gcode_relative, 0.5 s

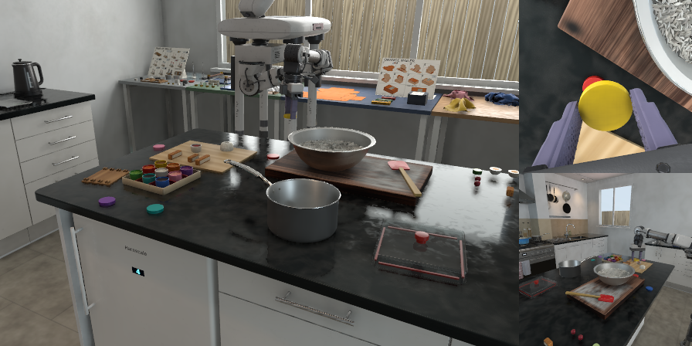R 592 367 179, 4 -3 -100, 70 72 1, 47. Base. Camera 2058 1049 557, -82 -45 -36, -49 87 0

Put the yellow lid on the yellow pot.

G91 G1 X82.1 Y-85.1 Z-20.3 A-0.5 B-0.7 C-0.8 S37.5
